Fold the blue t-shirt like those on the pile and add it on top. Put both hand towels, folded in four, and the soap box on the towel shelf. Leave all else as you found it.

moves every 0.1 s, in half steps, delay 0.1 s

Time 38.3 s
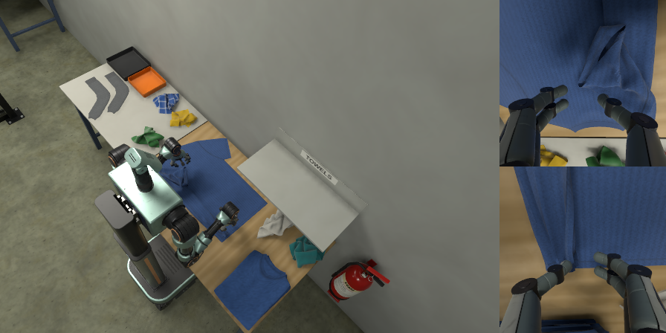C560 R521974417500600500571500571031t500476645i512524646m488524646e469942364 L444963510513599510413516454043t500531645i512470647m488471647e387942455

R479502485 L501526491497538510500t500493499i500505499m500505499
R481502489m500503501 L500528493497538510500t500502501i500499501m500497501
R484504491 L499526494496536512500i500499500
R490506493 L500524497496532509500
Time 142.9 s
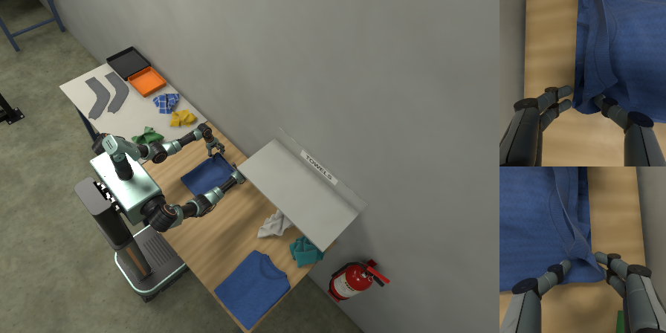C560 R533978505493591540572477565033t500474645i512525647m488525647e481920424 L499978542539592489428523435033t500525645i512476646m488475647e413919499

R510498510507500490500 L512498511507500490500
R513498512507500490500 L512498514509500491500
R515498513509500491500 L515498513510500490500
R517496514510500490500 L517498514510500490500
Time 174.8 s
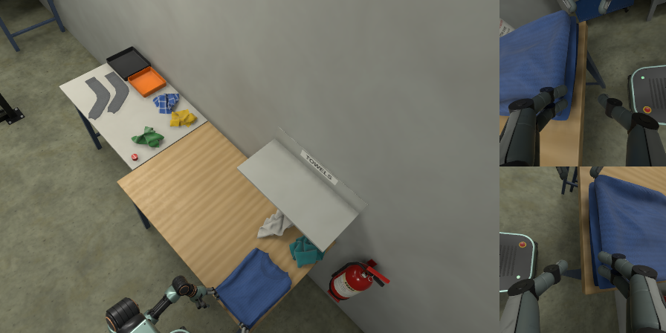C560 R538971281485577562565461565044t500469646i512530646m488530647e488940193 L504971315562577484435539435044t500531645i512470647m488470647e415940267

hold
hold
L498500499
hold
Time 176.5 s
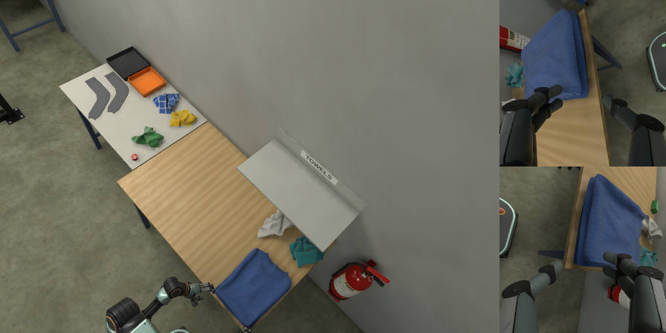C560 R544958275504576565538439569059t500461646i512538646m488538647e486938187 L497958321564576504431560460060t500539645i512462647m488462647e407939266

R509470494496478478500 L488472513523518506500
R510470497495474479500 L490470517522522511500
R513470499494472478500 L490468520522524511500
R514470501494470478500 L492468521522524511500
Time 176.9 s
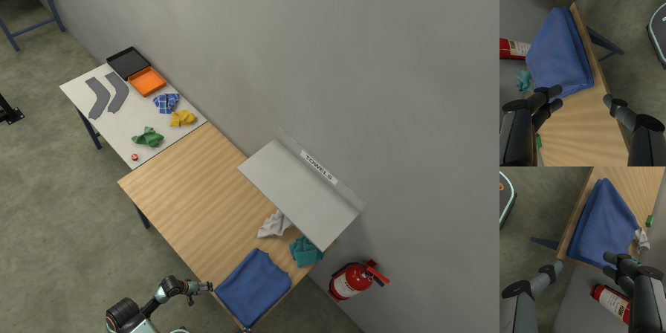C560 R546951274506576564516436575059t500461646i512538646m488538647e488939187 L495952325561579509424562480060t500539645i512462647m488462647e406939269

R516468502494470478500 L492468521523524512500
R516468504494470478500 L494468523523524512500
R518470506495470476500 L495468524525524513500
R520470510493468475500 L497468528525526513500
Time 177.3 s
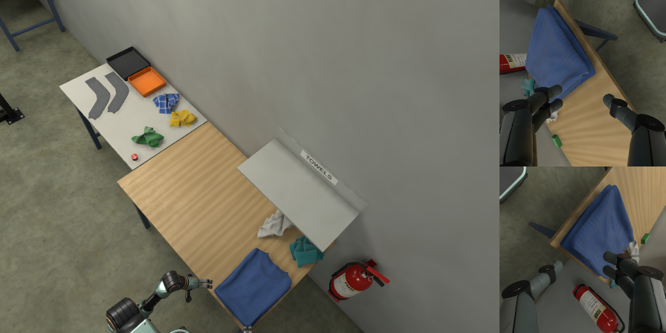C560 R550945274505578562488439578059t500461646i512538646m488538647e498941190 L493946330556582512417556504060t500539645i512462647m488462647e409941279

R521470512493468475500 L498468526523526512500
R523472516492470477500 L500470527523526512500
R523474516494470478500 L502472528523524512500
R523476516494470478500 L505474528523524512500
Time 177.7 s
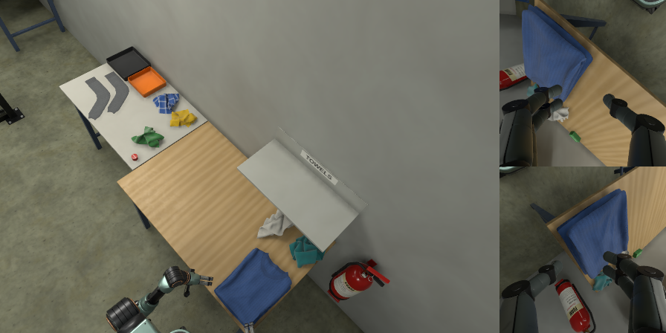C560 R555940278505580559461447575059t500461646i512538646m488538647e507942198 L493939336551585516416545529060t500539645i512462647m488462647e415942288

R523478516494472478500 L506474526523524512500
R523480519495474479500 L507476525521522512500
R522482521495474479500 L507480525521522512500
R522484521495474479500 L508482523520520510500
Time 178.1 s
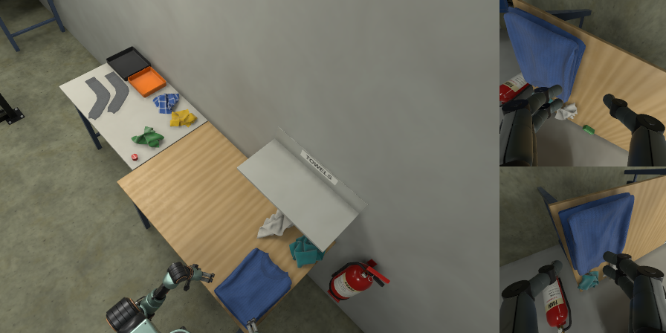C560 R560935282506582557438458567059t500461646i512538646m488538647e514942206 L494935342546586521419531549060t500539645i512462647m488462647e424942293

R520486520496476482500 L508484523519518508500
R520488520496478482500 L509484521519518508500
R520488520496480485500 L509486521517518507500
R519490518496482485500 L509488519514516508500
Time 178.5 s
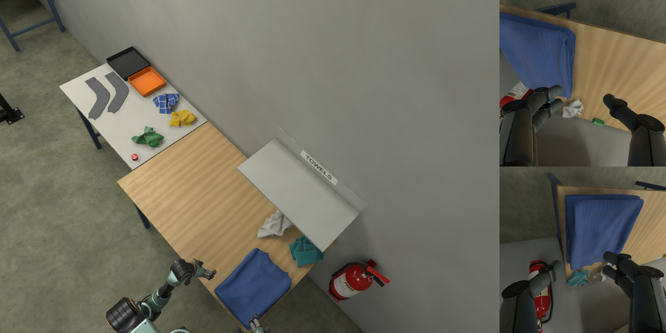C560 R564933287507583556422470555059t500461646i512538646m488538647e518940214 L496932347544586527425518564060t500539645i512462647m488462647e431941295

R519492518496482485500 L510490517514514508500
R516494519498482486500 L511490515515514506500
R517496517497484488500 L509490514514514508500
R517494517497486488500 L509492514513512507500
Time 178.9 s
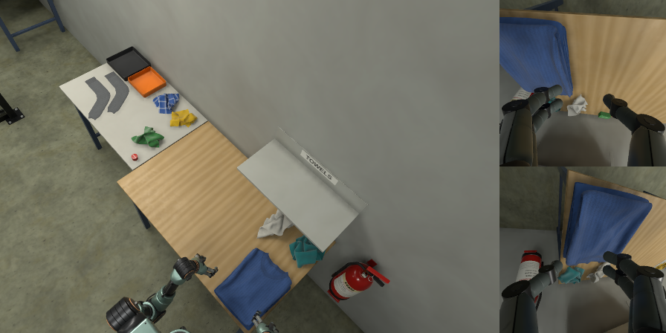C560 R568932291508583555413479545059t500461646i512538646m488538647e521938220 L498930351542585531432507573060t500539645i512462647m488462647e437940296

R513496517498486489500 L509494514511510505500
R507496510499490492500 L506496509508508503500
hold
hold
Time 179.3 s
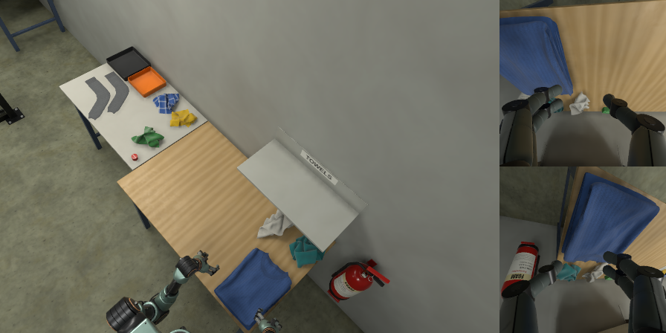C560 R571931294509584554409486538059t500461646i512538646m488538647e522937223 L500929354541585533437500578060t500539645i512462647m488462647e441939296

hold
B501502500
L498498499 B504507500
B509515500
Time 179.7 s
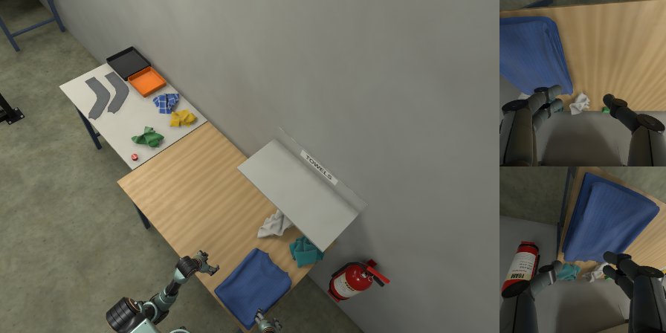C560 R571931294509584554409486538059t500461646i512538646m488538647e522937224 L500929354541585533437500578060t500539645i512462647m488462647e440939297

B514524500
B519533500
B522539501
B526546501
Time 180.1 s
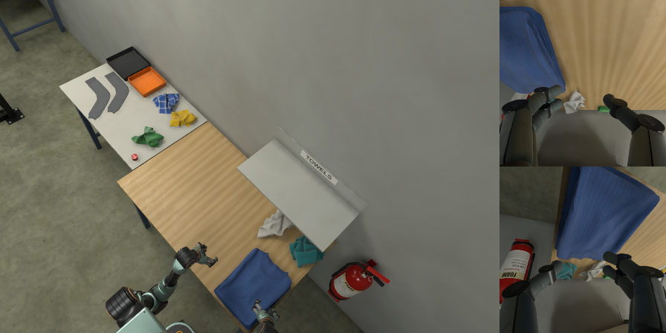C560 R568931306509584554409486538059t500461646i512538646m488538647e519937234 L497929366541585533437500578060t500539645i512462647m488462647e437939307

B529550501
B532556500
B533558500
B535562501
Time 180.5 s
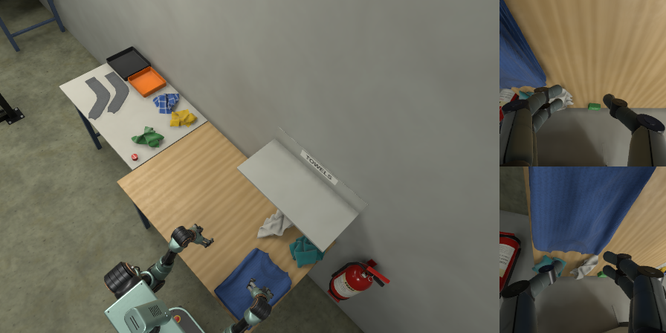C560 R561931331509584554409486538059t500461646i512538646m488538647e513937257 L490929391541585533437500578060t500539645i512462647m488462647e431939330

B536562501
B536562501
B535560500
B533557500
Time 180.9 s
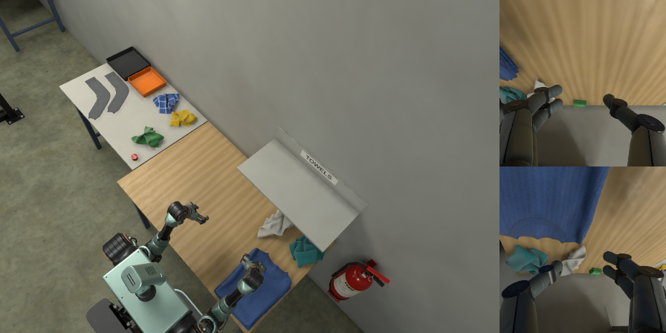C560 R552931361509584554408486538059t500461646i512538646m488538647e505937287 L481929421541585533437500578060t500539645i512462647m488462647e423939359

B530553501
B528549501
B525544500
B521537500
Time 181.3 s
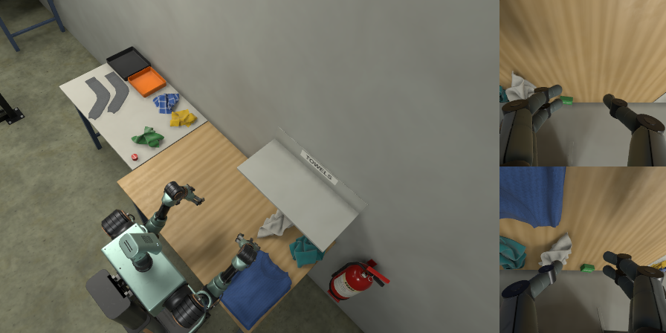C560 R545931386509584554408486538059t500461646i512538646m488538647e498937313 L474929446541585533437500578060t500539645i512462647m488462647e416939385

B517530501
B512521501
B508514500
hold
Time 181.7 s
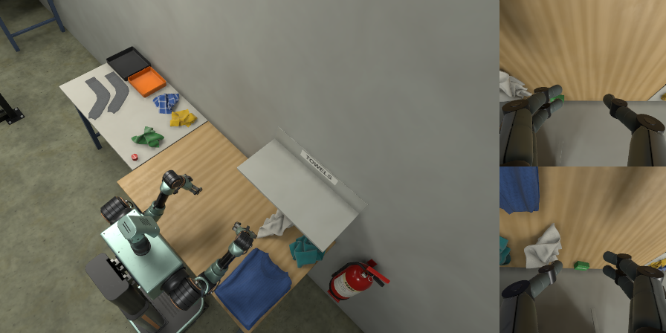C560 R542931399509584554408486537059t500461646i512538646m488538647e494937327 L470929459541585533437500577060t500539645i512462647m488462647e412939400

hold
hold
R513512499497506500500 B500501500
R526526509493512503500
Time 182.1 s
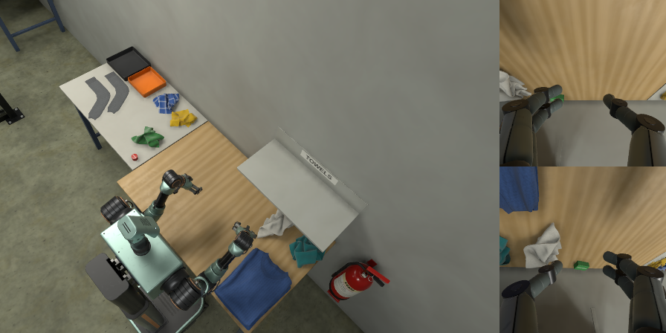C560 R542931399509584554408486538059t500461646i512538646m488538647e493937329 L471929458541585534437500577060t500539645i512462647m488462647e411939401

R535536513490518503500
R539540511488520503500
R541548508486522502500
R545556510485526504500
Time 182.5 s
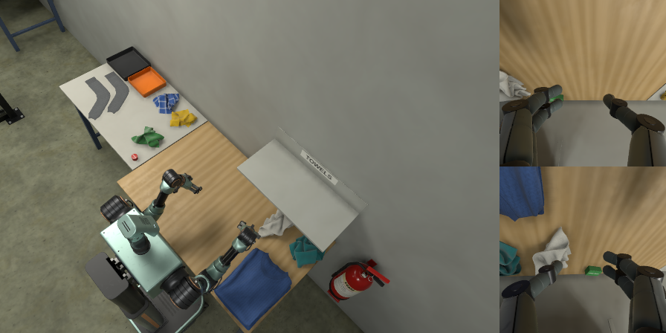C560 R550940402514588545415487550059t500461646i512538646m488538647e495936331 L470929460541585533437500577060t500539645i512462647m488462647e411939402

R545560516485528504500
R544564517485528504500
R542566518484522506500
R537566517484514506500
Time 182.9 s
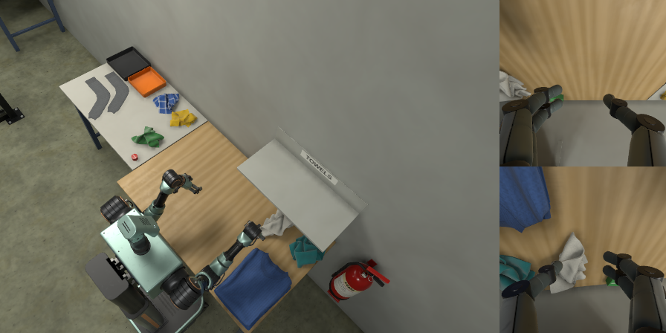C560 R560954405518593532426491567059t500461646i512538646m488538647e497934335 L470929459541585533437500577060t500539645i512462647m488462647e411939401

R534560515485506507500
R526552512487500508500
R520542510488498506500
R516538509491500506500
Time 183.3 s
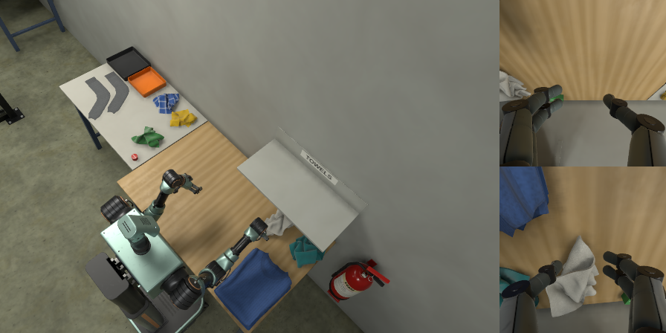C560 R566967408514597520429495571059t500461646i512538646m488538647e504929340 L470929459541585533437500577060t500539645i512462647m488462647e411939401

R508520506496500502500
R502506501
R498498499
hold
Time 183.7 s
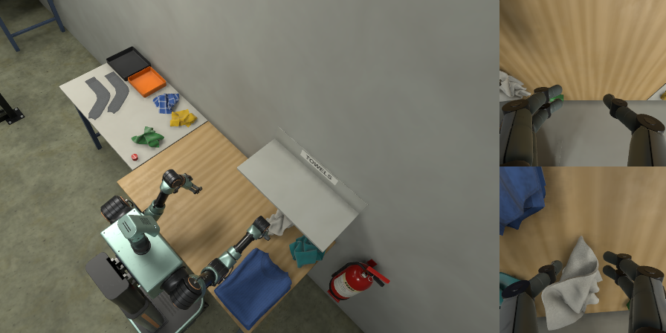C560 R568971410512598517429496571059t500461646i512538646m488538647e507927342 L470929459541585533437500577060t500539645i512462647m488462647e411939401

R498498499500500500500t500501500
R500508500499500502500t500506499i500496500m500496500
R500518503498500503500t500502500i500498500m500498500
R502528504495500504500t500507499i500494500m500494500
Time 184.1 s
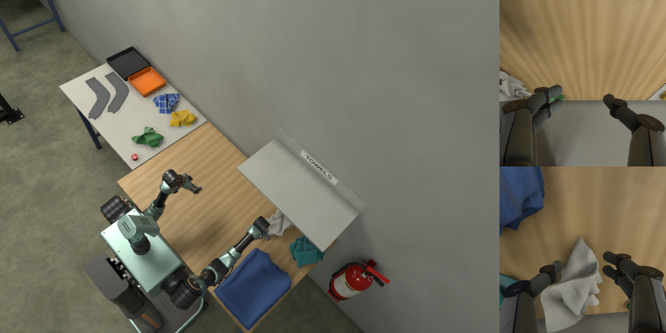C560 R568972410511598517429496571055t500464645i512537646m488536647e507927342 L470929459541585533437500577060t500539645i512462647m488462647e411939401

R502532504495500504500t500500501i500500501m500499500
R502534504496500505500t500504500i500497500m500497500
R502534501496500505500t500498500i500501500m500501500
R500530500i500499500m500501500
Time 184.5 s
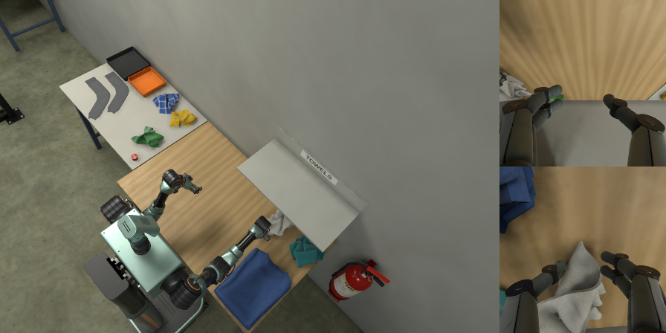C560 R569980411508599513429496571050t500467646i512534647m488534647e510924344 L470929459541585533437500577060t500539645i512462647m488462647e411939401

R498524499m500501500
R498512499
hold
hold
